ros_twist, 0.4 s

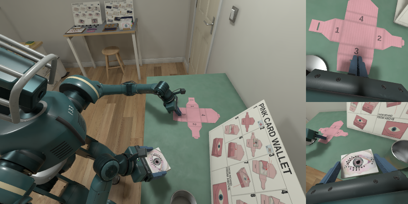R 470 -5 113, 59 49 -65, 64 -77 0, 99. L 535 342 15, 48 4 -88, 7 -100 0, 3. Base. Camera 545 -242 680, -19 69 -70, 97 22 -6

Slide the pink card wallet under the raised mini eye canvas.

right_twist: {linear: {x: 0.000, y: 0.000, z: 0.000}, angular: {x: 0.00, y: 0.00, z: 0.00}}
right_gripper: {position: 0.094}
left_twist: {linear: {x: -0.005, y: -0.003, z: 0.000}, angular: {x: 0.01, y: -0.01, z: -0.02}}
left_gripper: {position: 0.007}
cmd_vel: {linear: {x: 0.000, y: 0.000}, angular: {z: 0.000}}
